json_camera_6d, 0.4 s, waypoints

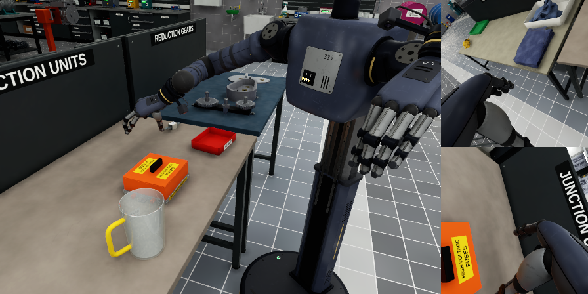R -262 -62 1044, -27 66 70, -92 5 -40, 96, tips 15 -12 123, 24 105 124, 6 106 125, -10 40 66, -21 39 60. L 239 4 448, -2 88 48, 82 -26 52, 96, tips 15 12 123, 21 -106 124, 4 -106 125, -13 -107 122, -28 -104 102. Base. Camera 659, 2 -88 -48
{"right": {"position": [-0.262, -0.062, 1.044], "rotation": [0.297, 0.750, -0.591, -0.916, 0.048, -0.399], "gripper": 0.096, "thumb": [0.015, -0.012, 0.123], "index": [0.024, 0.105, 0.124], "middle": [0.006, 0.106, 0.125], "ring": [-0.010, 0.040, 0.066], "little": [-0.021, 0.039, 0.060]}, "left": {"position": [0.239, 0.004, 0.448], "rotation": [-0.577, -0.402, 0.711, 0.816, -0.261, 0.515], "gripper": 0.096, "thumb": [0.015, 0.012, 0.123], "index": [0.021, -0.106, 0.124], "middle": [0.004, -0.106, 0.125], "ring": [-0.013, -0.107, 0.122], "little": [-0.028, -0.104, 0.102]}, "base": [0.000, 0.000, 0.000]}

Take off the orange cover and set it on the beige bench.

{"right": {"position": [-0.243, -0.060, 1.017], "rotation": [-0.030, 0.594, -0.804, -0.995, -0.097, -0.034], "gripper": 0.096, "thumb": [0.015, -0.012, 0.123], "index": [0.024, 0.106, 0.124], "middle": [0.005, 0.106, 0.125], "ring": [-0.010, 0.040, 0.066], "little": [-0.021, 0.039, 0.060]}, "left": {"position": [0.239, 0.004, 0.448], "rotation": [-0.577, -0.402, 0.711, 0.816, -0.261, 0.515], "gripper": 0.096, "thumb": [0.015, 0.012, 0.123], "index": [0.021, -0.106, 0.124], "middle": [0.004, -0.106, 0.125], "ring": [-0.013, -0.107, 0.122], "little": [-0.028, -0.104, 0.102]}, "base": [0.000, 0.000, 0.000]}
